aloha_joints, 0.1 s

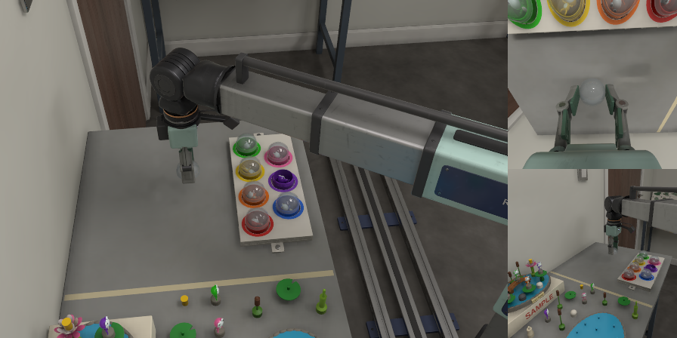R joints 75 89 145 146 0 -89 -34, 247 -725 74, 0 0 -100, 65 76 0, 44. Torso joints 624. Base. Camera 720 -100 861, -51 -48 -72, -68 73 0
[1.306, 1.553, 0.145, 0.146, 0.001, -1.550, -0.593, 0.46, 0.624, 0.000, 0.000, 0.000]

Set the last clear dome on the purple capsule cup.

[1.366, 1.557, 0.112, 0.113, -0.002, -1.558, -0.654, 0.43, 0.624, 0.000, 0.000, 0.000]
